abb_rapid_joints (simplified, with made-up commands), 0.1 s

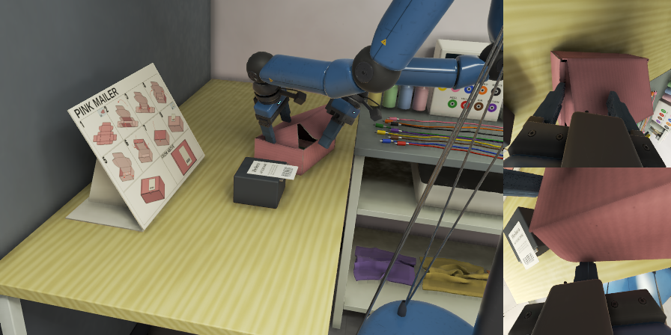R joints -25 -10 99 16 -63 24, 406 -3 92, 29 40 -87, 1 -91 -42, 0. L joints -11 19 66 29 -80 5, 542 17 108, 1 -49 -87, -5 -87 49, 74. Torso joints 789. Base. Camera -101 1185 617, 48 -77 -43, -84 -54 3
T_ROB_R: MoveAbsJ [-25.0,-10.0,98.9,15.8,-63.4,24.0], v10, fine, tool0;
T_ROB_R: g_MoveTo 0.0;
T_ROB_L: MoveAbsJ [-11.1,19.3,66.5,29.0,-80.1,4.8], v10, fine, tool0;
T_ROB_L: g_MoveTo 73.7;
Set_torso [788.7];
Set_base [0.0,0.0,0.0];

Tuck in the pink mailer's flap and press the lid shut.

T_ROB_R: MoveAbsJ [-21.0,-5.7,97.2,18.7,-70.3,20.0], v200, fine, tool0;
T_ROB_R: g_MoveTo 0.1;
T_ROB_L: MoveAbsJ [-11.2,19.1,64.4,28.7,-80.0,3.2], v150, fine, tool0;
T_ROB_L: g_MoveTo 70.0;
